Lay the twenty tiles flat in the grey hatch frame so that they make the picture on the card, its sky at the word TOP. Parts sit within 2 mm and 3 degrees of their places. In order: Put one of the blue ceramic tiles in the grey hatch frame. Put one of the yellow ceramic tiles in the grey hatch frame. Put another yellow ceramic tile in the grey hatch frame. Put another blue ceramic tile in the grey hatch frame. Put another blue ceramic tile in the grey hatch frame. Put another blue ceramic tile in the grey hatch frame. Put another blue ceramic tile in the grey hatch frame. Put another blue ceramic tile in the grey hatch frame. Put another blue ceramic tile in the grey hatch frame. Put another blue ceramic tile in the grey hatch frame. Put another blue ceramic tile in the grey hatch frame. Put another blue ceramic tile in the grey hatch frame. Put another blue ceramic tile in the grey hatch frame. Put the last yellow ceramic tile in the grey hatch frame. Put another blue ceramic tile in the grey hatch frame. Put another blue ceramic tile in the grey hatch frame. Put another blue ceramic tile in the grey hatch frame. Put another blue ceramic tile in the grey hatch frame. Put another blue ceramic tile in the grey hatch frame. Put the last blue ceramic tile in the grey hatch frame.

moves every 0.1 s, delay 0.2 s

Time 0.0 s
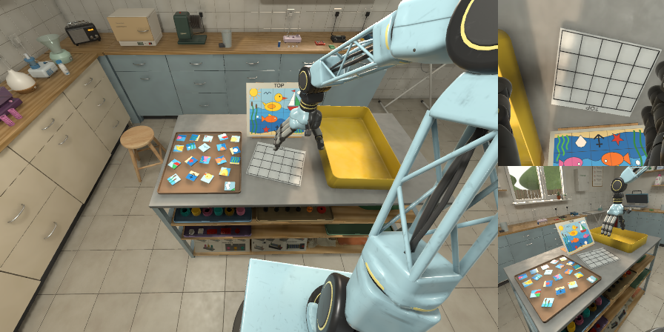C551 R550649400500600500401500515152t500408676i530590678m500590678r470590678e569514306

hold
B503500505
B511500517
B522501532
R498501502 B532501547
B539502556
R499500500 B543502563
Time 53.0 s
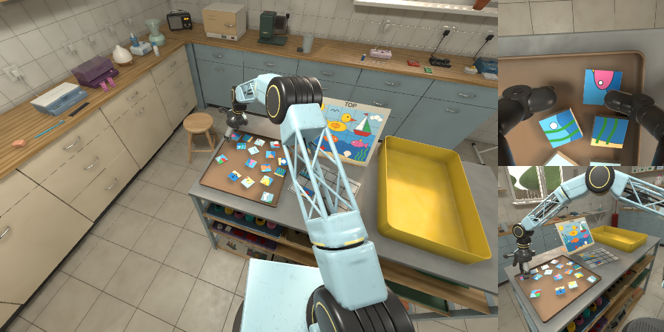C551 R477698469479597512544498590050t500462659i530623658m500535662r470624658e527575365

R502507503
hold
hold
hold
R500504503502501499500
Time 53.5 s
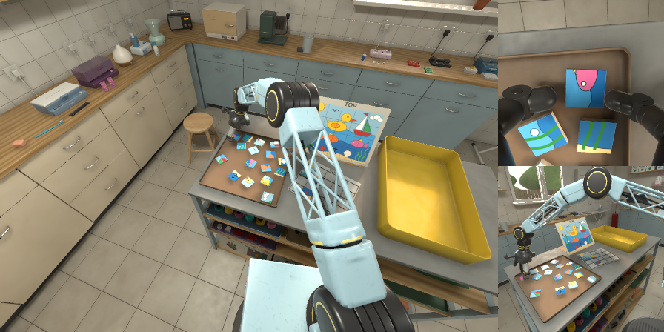C551 R480702473480597514546496589050t500462659i530623658m500535662r470624658e527580367

R501508506504501498500
R500509504
R500507501
R501507500
R500506500501500500500t500502499m500499499
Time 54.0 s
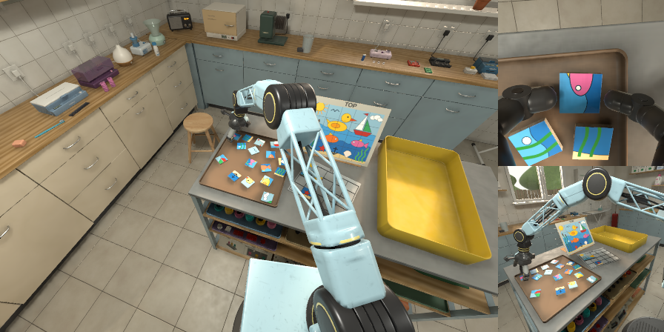C551 R480705475482597518547492588050t500462659i530623658m500535662r470624658e525581367

R500504500t500505499m500496499
R500501500
Rm500496499
Rm500496499
Rt500503500
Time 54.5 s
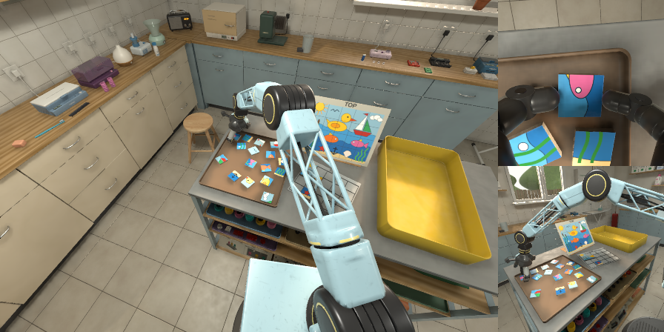C551 R480707475482597519546492588043t500466658i530623658m500532661r470624658e525582367

Rt500503499i500500499r500499500
Ri500498501r500498502
Ri500498502r500498502
hold
R500495500i500502498r500499500
R501489499
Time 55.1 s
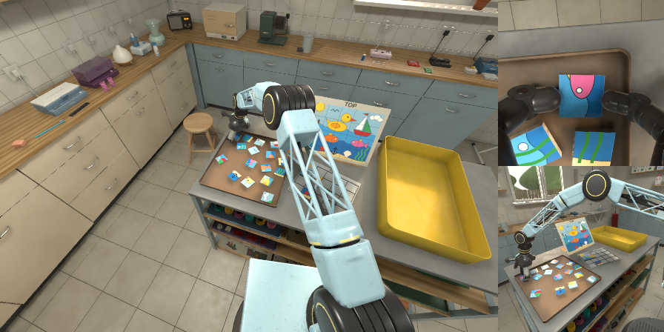C551 R480707475482597519547492588041t500467658i530618663m500531661r470620661e525582367

R505482495500497500500
R512479490500492500500i500502498r500497502
R524481481500483500500
R536486471499475500500
R545492463499469500500
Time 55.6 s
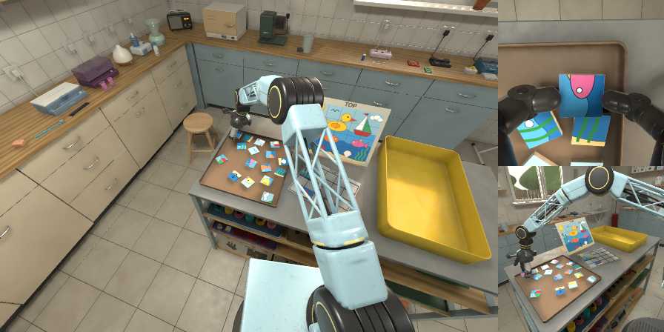C551 R483700472481597517539491592041t500467658i530615665m500532661r470618662e528576365

R549497459498466501500
R551500458498464500500e562487494
R552500458498464500500e558490492
R551499457498464500500
R551500457498464500500
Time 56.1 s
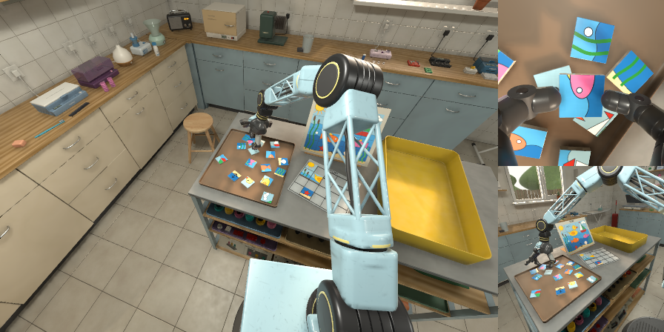C551 R507697451475597504479491597041t500467658i530615665m500532661r470616664e555563361

R551500458498464500500
R551500458498464500500
R550500457498464499500
R550500457498464499500
R550500457498464499500
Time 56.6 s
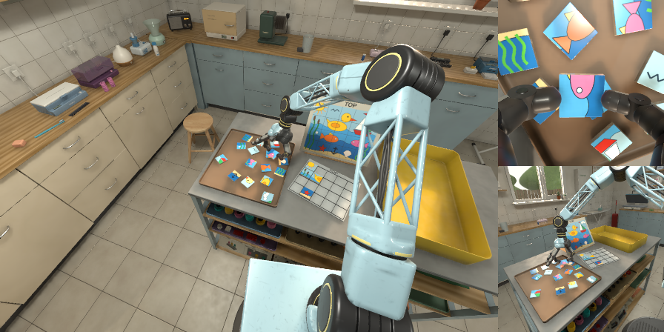C551 R534697427479597487423492563041t500467658i530615665m500532661r470616664e580557354

R550501457499464499500
R550500457499464499500
R550500457499464499500e526488478
R550500456499464499500e525487476
R550500456499464498500e522485474
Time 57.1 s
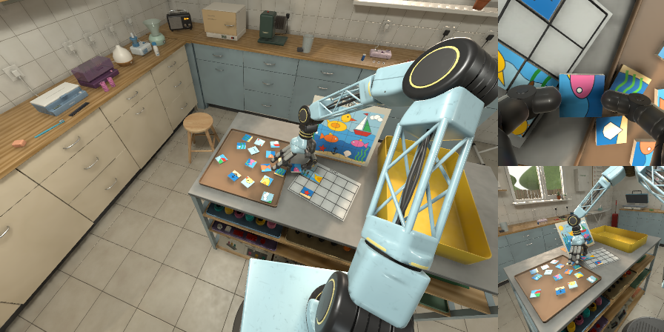C551 R561697404493597477400493501041t500467658i530615665m500532661r470616664e596551343

R549500456499464498500e519484472
R548500457499465499500
R544502461499468499500
R538505467500473499500
R527510476500481499500
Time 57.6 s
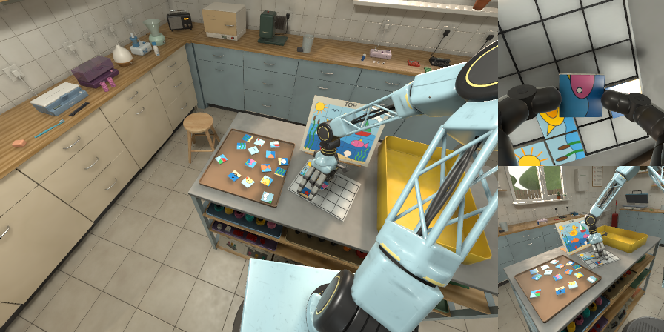C551 R587697380510597478421495439041t500467658i530615665m500532661r470616664e608542328

R517513484500488499500
R508513492500494500500
R503509498
R501504500
hold
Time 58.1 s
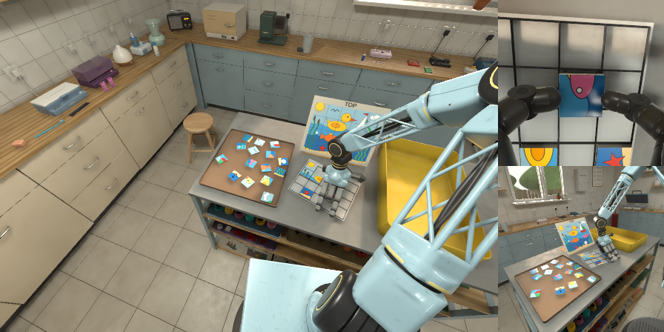C551 R598703370516597482440495420041t500467658i530615665m500532661r470616664e613540322

R499500500500500499500
hold
hold
R500503500499501501500
R500507500498501502500
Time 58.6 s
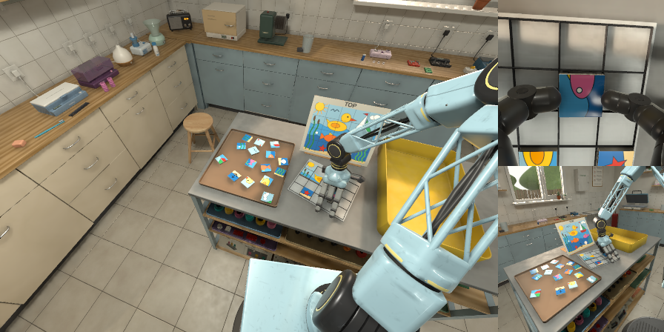C551 R598703370517597482440496420041t500467658i530615665m500532661r470616664e612541323

R501508500
R501506500t500502500i500504497m500498499
R501503500t500501500i500501499m500499500
Rt500499500i500500501m500501500
Ri500499501
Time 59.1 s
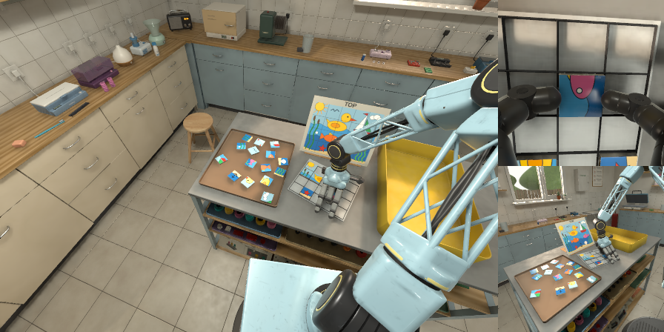C551 R598706370515597480439493421041t500467658i530616665m500532661r470616664e614544325

R500500500t500498500m500501500
Rt500496500i500505496m500503500r500503498
Rt500496501i500507494r500504497
Rt500496501i500506495r500504497
Ri500506495r500504497
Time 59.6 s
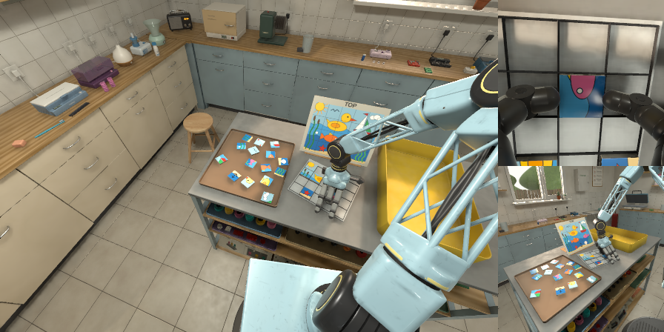C551 R598707371515597480439493421045t500465658i530614666m500534661r470618663e614544325

R500499500t500499500i500509493r500504497
R499494500i500509493r500503497
R497487501500501500500i500505495r500502498
R489481502500506500500i500503497
R477480505500512500500i500502498
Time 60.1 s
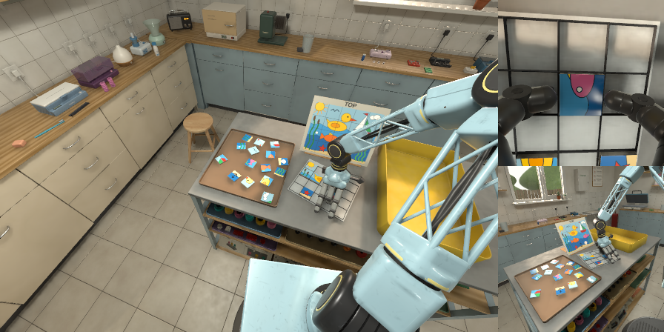C551 R598705371515597480439493421049t500462659i530623658m500535661r470623658e614543324

R461484509500519500500i500503497e484495507
R446490512500526500500i500505496e480500515
R438496513499530500500
R434499513499532500500
R433501514500533500500i500501499
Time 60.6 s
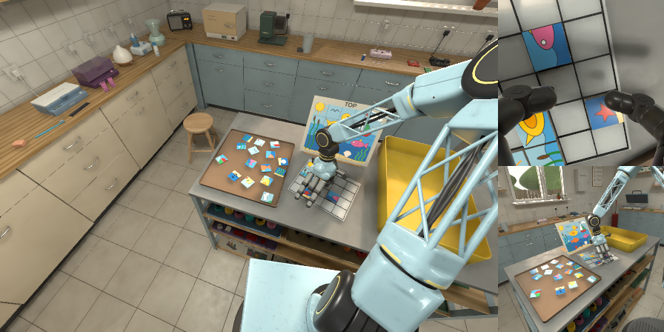C551 R578697375508597477416494446049t500462659i530623659m500535661r470624657e606539325

R432501514500533500500
R432500514500533500500
R432500514500534500500
R433500513500534501500
R433500513501533501500
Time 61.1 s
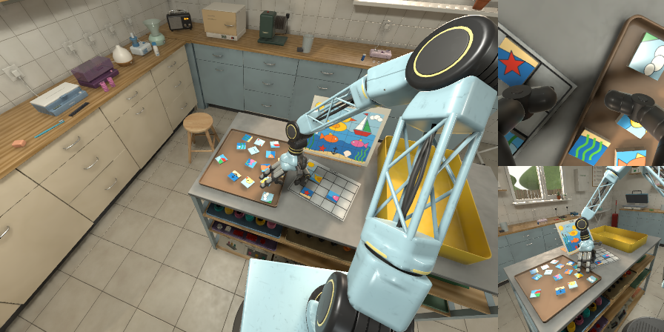C551 R542697383495597476400496505049t500462659i530625657m500535661r470624657e589541337

R435500513501531500500
R438501512500529500500
R449504510500525501500e472504509
R462507508501520501500e478506508
R477511505501512501500
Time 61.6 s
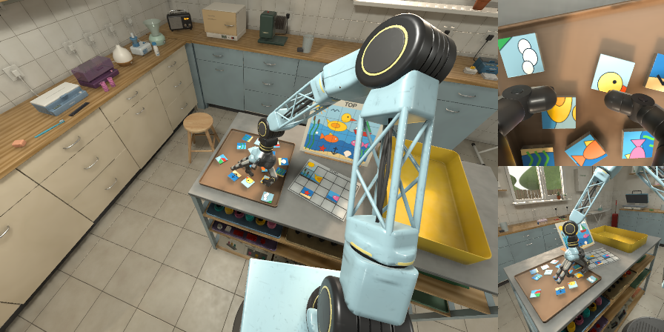C551 R507697390483597482420497560049t500462659i530625657m500535661r470624657e568541344

R488513503501506501500
R496509502
hold
hold
hold
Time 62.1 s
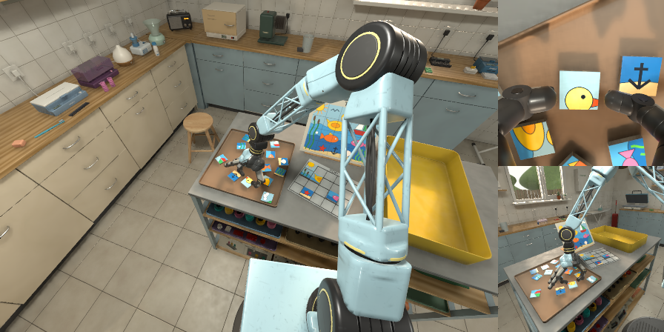C551 R497702392480597486431496572049t500462659i530625657m500535661r470624657e560545348

R501506499
R501511498
R500512499
R500508500500501500500t500502499m500498499
R500504500t500505499m500495499
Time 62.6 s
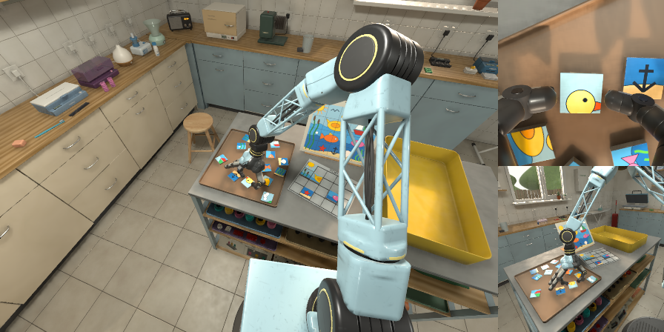C551 R498705392480597486431496572049t500462659i530625657m500535661r470624657e560546349

hold
Rm500495500
R500500500
Rt500503499m500499499
Ri500497503m500498498r500497503
Ri500495504r500495505
Rm500497499r500494505
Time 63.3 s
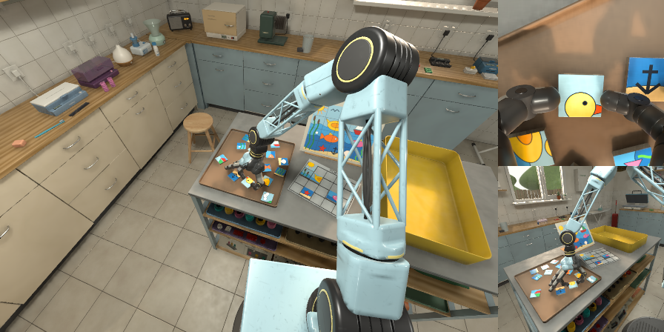C551 R498707392479597486431496572041t500466658i530625657m500531661r470624657e560548351

R500499500r500496503
R500495500i500496503r500499501
R502489500i500496503r500498502
R507483500500505500500
R514479501500511500500r500500499
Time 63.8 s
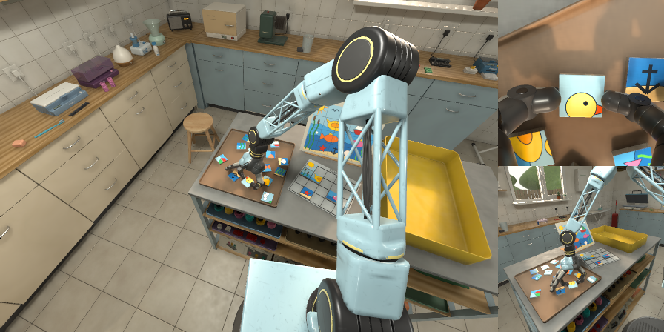C551 R498706392479597486431496572041t500467658i530619661m500532660r470619662e560547350

R525482502500520500500
R536487502500528500500
R543493503500534500500
R547498503500537500500
R547500503500538500500
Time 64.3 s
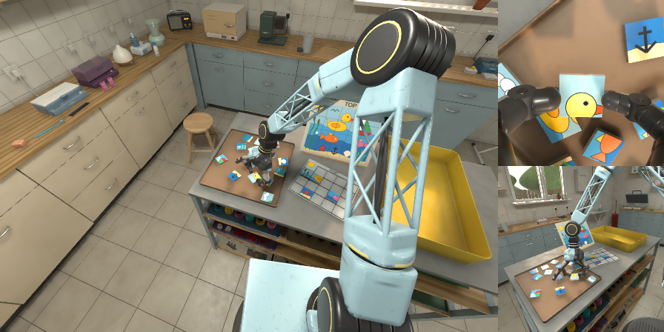C551 R508697393477597493454496589041t500467658i530616664m500532660r470614666e565538341

R548500503500538500500
R547499503500538500500
R547500503500538500500
R546500504501538499500
R546500503501538499500
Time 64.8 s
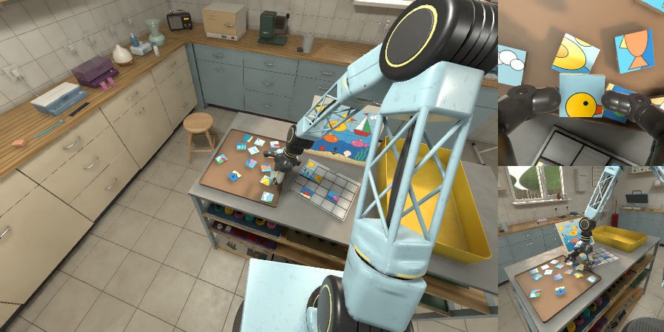C551 R534697395477597510524496597041t500467658i530616664m500532660r470614666e570531332

R545499503500538499500
R546500504500538499500
R546500505500538499500
R546500504500537498500
R546500504500537498500
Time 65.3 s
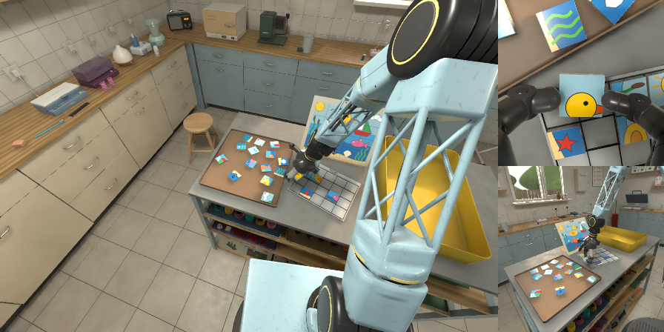C551 R559697397490597523583496556041t500467658i530616664m500532660r470614666e568527328

R545500505500538498500
R545500506500538498500
R544500506500537498500
R540503505499534499500
R535506505499530499500
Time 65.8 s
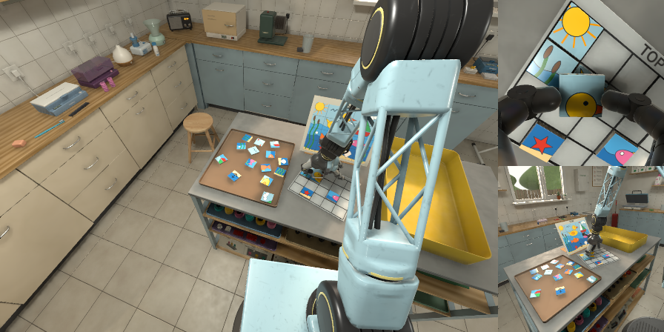C551 R585697399508597524599495487041t500467658i530616664m500532660r470614666e556529332

R527510504500522498500
R518512503500515498500
R510511501500508499500
R503509500
R500505500500500499500
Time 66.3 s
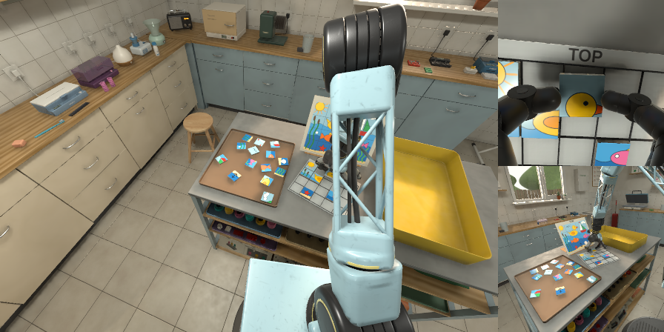C551 R602700401518597517581495441041t500467658i530616664m500532660r470614666e544538342

hold
hold
hold
R501503499499500501500
R501507500498501501500
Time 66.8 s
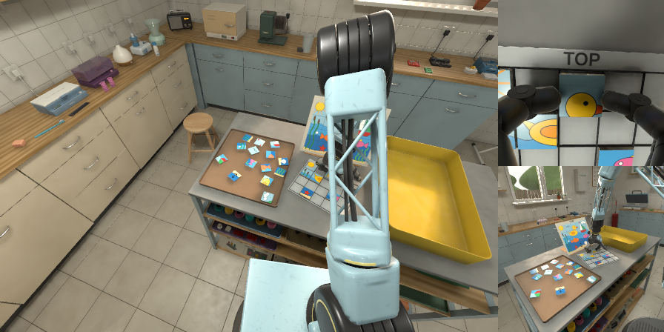C551 R603703401519597516580494440041t500467658i530616664m500532660r470614666e544540344

R501508501499501501500
R499506502t500502500m500498499r500505496
Rt500501500m500499500r500502499
R500501500t500499500m500501500r500501500
R500501500r500499500
